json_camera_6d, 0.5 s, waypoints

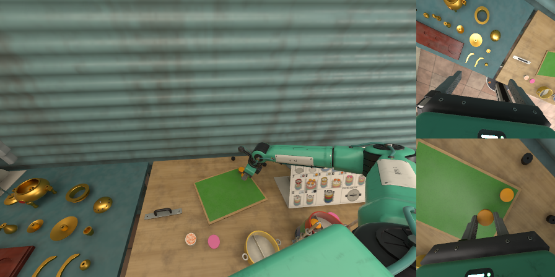R 205 201 849, -18 67 73, 54 -55 64, 37. L -547 62 368, 0 76 65, 94 -22 26, 110. Base. Head -20 40. Camera 788, 0 -76 -65
{"right": {"position": [0.205, 0.201, 0.849], "rotation": [-0.820, -0.507, 0.265, 0.544, -0.548, 0.636], "gripper": 0.037}, "left": {"position": [-0.547, 0.062, 0.368], "rotation": [-0.342, -0.606, 0.718, 0.940, -0.221, 0.262], "gripper": 0.110}, "base": [0.000, 0.000, 0.000], "head": [-0.349, 0.699]}

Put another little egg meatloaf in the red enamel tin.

{"right": {"position": [0.336, 0.216, 0.720], "rotation": [-0.986, -0.114, -0.123, -0.021, -0.646, 0.763], "gripper": 0.028}, "left": {"position": [-0.546, 0.062, 0.367], "rotation": [-0.342, -0.607, 0.718, 0.940, -0.221, 0.262], "gripper": 0.110}, "base": [0.000, 0.000, 0.000], "head": [-0.347, 0.700]}
